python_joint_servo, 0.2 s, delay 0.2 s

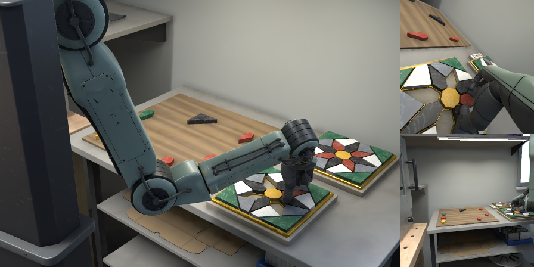R joints 48 12 97 31 -89 -53, 502 -303 31, 0 0 -100, 99 17 0, 27, tips 22 25 128, 22 89 130, 8 52 89, -13 48 79. Torso joints 735. Base. Camera -633 -633 821, 78 41 -47, 47 -88 1
arm.servo_j([0.844, 0.217, 1.701, 0.533, -1.545, -0.925])
arm.gripper.move(0.027)
arm.move_thumb(0.022, 0.025, 0.128)
arm.move_index(0.022, 0.089, 0.130)
arm.move_middle(0.008, 0.052, 0.089)
arm.move_ring(-0.013, 0.048, 0.079)
torso.move(0.735)
base.move(0.000, 0.000, 0.000)

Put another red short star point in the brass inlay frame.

arm.servo_j([0.836, 0.228, 1.758, 0.535, -1.604, -0.895])
arm.gripper.move(0.026)
arm.move_index(0.022, 0.088, 0.130)
arm.move_ring(-0.013, 0.049, 0.079)
